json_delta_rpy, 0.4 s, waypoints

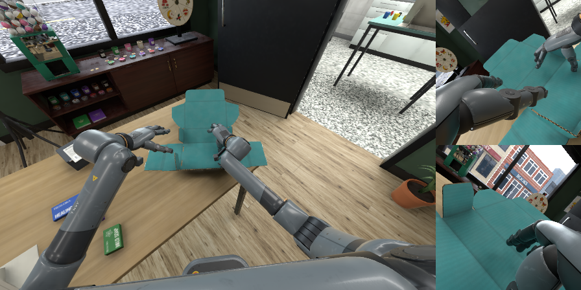R 651 -47 42, 41 15 -90, 84 31 44, 96, tips 17 -11 122, 29 104 124, 6 107 124, -18 107 121. L 514 187 167, 16 -8 -98, -91 38 -18, 64, tips 82 -53 103, 32 -132 108, 6 -134 116, -20 -126 113. Base. Head -6 50. Camera 123 -8 642, 64 -6 -77, -10 -100 0

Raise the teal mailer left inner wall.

{"right": {"position": {"x": 2.1, "y": 0.2, "z": -9.7}, "rotation": {"roll": 0.5, "pitch": -0.9, "yaw": -0.4}, "thumb": {"thumb_x": 3.5, "thumb_y": 2.1, "thumb_z": 0.0}, "index": {"index_x": 0.2, "index_y": 0.7, "index_z": -0.5}, "middle": {"middle_x": 0.0, "middle_y": 0.3, "middle_z": 0.1}, "ring": {"ring_x": 0.0, "ring_y": -0.1, "ring_z": 0.0}}, "left": {"position": {"x": 2.1, "y": 0.4, "z": -1.4}, "rotation": {"roll": 0.0, "pitch": 0.1, "yaw": 0.0}, "grip": 0.29, "thumb": {"thumb_x": -21.9, "thumb_y": -49.5, "thumb_z": -28.7}, "index": {"index_x": 1.6, "index_y": -9.6, "index_z": -9.3}, "middle": {"middle_x": 0.0, "middle_y": -17.5, "middle_z": -13.5}, "ring": {"ring_x": -2.3, "ring_y": -18.8, "ring_z": -15.7}}}
